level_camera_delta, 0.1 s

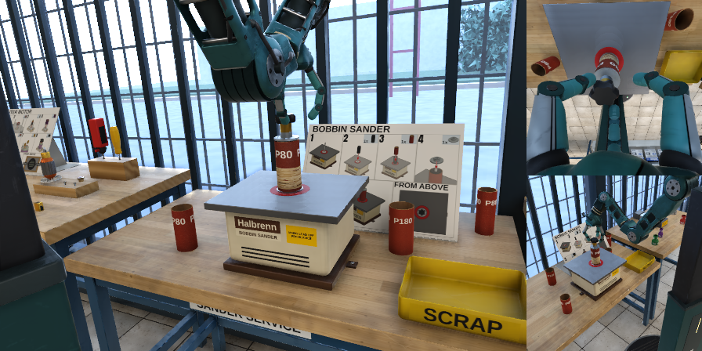R 56 108 848, 0 100 0, 53 0 -85, 63, tips 0 -40 153, 35 20 152, -35 20 152. Base. Camera 1168, -2 27 96, 100 8 0

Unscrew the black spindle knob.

R485500482500512500501t500500500i501501500m500501500 B500500500
